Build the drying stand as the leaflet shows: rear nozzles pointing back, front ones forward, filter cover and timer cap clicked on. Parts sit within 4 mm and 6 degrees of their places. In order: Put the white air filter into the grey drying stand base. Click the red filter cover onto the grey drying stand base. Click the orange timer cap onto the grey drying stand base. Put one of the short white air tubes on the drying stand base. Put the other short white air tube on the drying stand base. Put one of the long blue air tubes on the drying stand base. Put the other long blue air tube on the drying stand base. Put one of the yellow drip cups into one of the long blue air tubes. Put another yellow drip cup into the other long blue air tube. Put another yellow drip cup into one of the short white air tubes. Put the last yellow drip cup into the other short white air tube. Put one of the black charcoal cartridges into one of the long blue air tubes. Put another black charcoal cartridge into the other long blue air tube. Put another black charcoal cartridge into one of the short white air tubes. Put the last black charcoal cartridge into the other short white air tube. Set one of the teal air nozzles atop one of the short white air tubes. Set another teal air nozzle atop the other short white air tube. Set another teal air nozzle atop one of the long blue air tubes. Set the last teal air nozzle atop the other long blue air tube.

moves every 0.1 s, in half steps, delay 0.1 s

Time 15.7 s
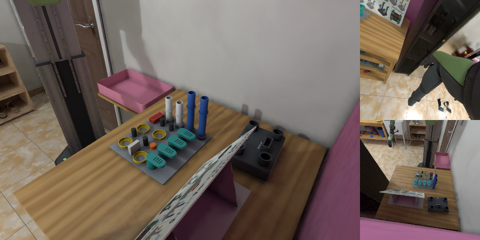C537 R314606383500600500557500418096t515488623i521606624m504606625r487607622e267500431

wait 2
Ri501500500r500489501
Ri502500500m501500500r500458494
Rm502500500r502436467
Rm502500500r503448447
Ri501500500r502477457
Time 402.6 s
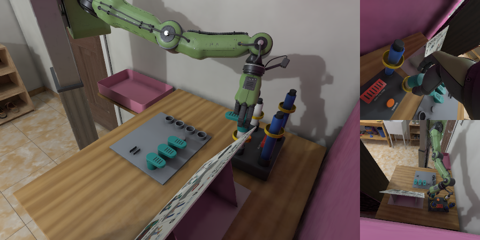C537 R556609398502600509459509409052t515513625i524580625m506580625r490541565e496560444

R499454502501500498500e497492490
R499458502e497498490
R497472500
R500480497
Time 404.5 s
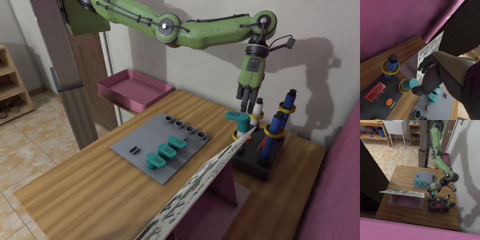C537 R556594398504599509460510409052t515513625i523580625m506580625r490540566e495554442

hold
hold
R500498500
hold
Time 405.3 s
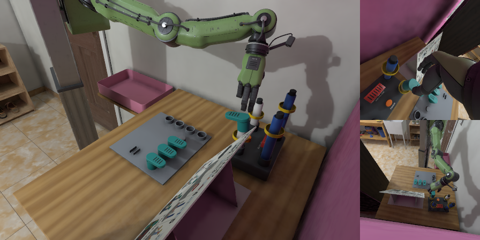C537 R556594398504600507459508409052t515513625i523580625m506580625r490540566e495554442

R500504500481504496500
R499504502481504496500
R496506502481504496500
R496506502479504494500
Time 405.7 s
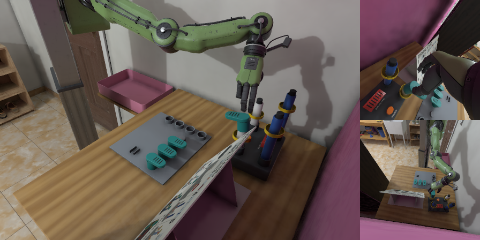C537 R556595397507600495457498410052t515513625i523580625m506580625r490540566e492559441

R495504504480502493500
R495504504480502493500
R494504505482500494500
R494504505482498494500
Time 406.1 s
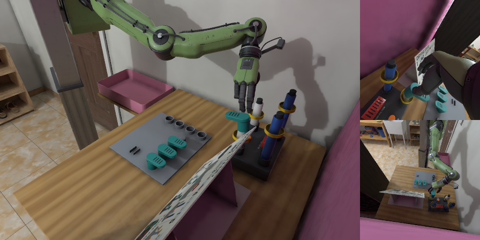C537 R556596397511597480455488412052t515513625i523580625m506580625r490540566e489564438

R495502506483498492500
R495504506483498490500
R495504506484496491500
R495504506486494492500
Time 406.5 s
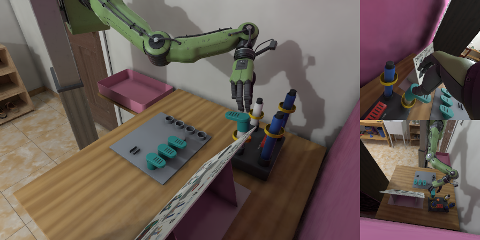C537 R555596398516594470455480413052t515513625i523580625m506580625r490540566e484567435

R497504508488494493500
R497506508490494493500
R498506506492496494500
R499506504495496496500
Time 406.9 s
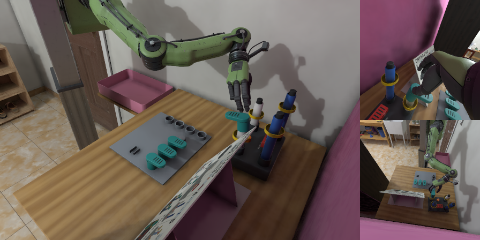C537 R554597399523589461457473414052t515513625i523580625m506580625r490540566e481570433

R500506503
hold
R499502502
hold
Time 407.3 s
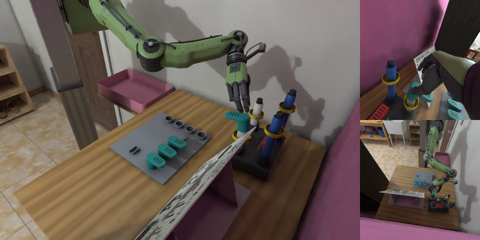C537 R554598400526588459458472414052t515513625i523580625m506580625r490540566e480570432

hold
R500500500
R500502500
R500514500500500497500
R500530500
R500542500501498498500
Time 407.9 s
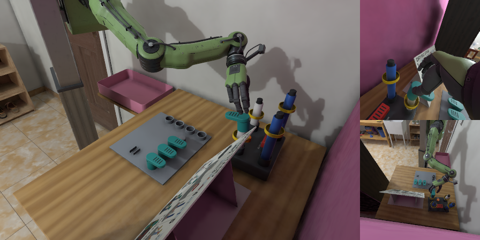C537 R554600400526587459458472414052t515513625i523580625m506580625r490540566e479571432

R500546500503498500500
R502540501503498500500
R500530500501498498500
R500518500
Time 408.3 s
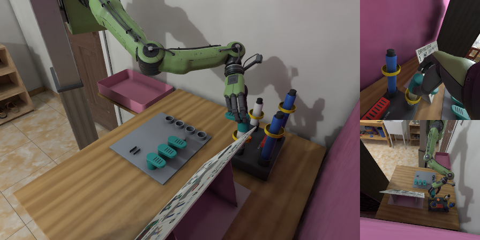C537 R555609399528588461459474413052t515513625i523580625m506580625r490540566e478574433

hold
hold
Rt500503500i500498500m500498500
Rt500505500i500495500m500495500
Rt500505500
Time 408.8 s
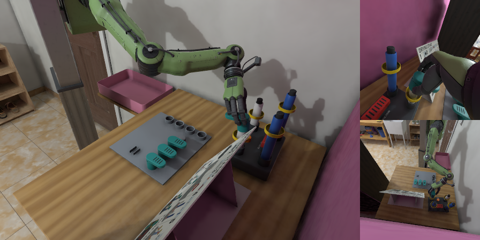C537 R555611399528588461459474412050t515514625i523579625m506579625r490540566e478575433

Rt500505500i500495500m500495500
Rt500504500i500496500m500495500
Rt500504500i500496500m500495500
Rt500500499i500496500m501495500
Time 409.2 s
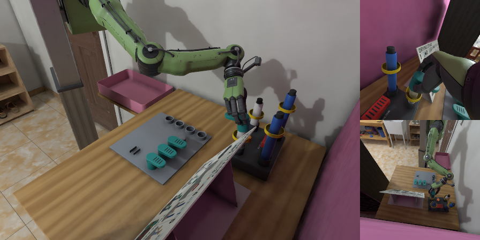C537 R555611399528588461459474412039t515519625i523573625m506573625r490540566e478575433

Rt500502500i501500500m500499500
Rt501511498i500497499m500497498r500500499
Rt502519497i499494499m500494498r500500497
Rt502522495i499491498m500491497
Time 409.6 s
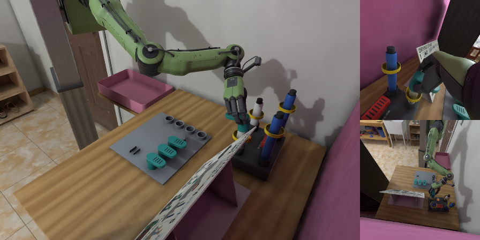C537 R555611399528588461459474412036t515520624i524572625m506572625r490540565e478575433

R499490502t501520495r500500497
R499480502t501520495i499489498m500489497r500500497
R502462501499502502500
R500452500499504502500r500500497
